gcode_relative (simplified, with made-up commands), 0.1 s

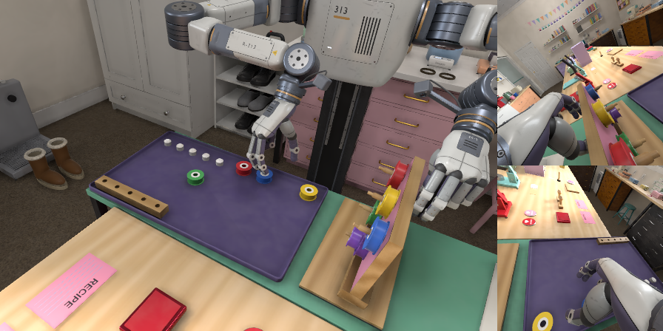R 510 -49 98, 6 33 -94, 75 -63 -17, 62, tips 15 8 125, 23 85 126, 6 86 125, -10 40 66, -21 39 59. L 587 237 162, 28 -16 -95, -96 4 -29, 46, tips 15 -16 124, 24 -77 125, 7 -77 125, -10 -40 66, -21 -39 59. Base. Camera 1086 122 535, -73 -31 -60, -43 90 6

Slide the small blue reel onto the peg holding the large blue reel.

T1 G91 G1 X-7.5 Y-9.2 Z-0.9 A-3.9 B0.7 C-0.2 S62.3
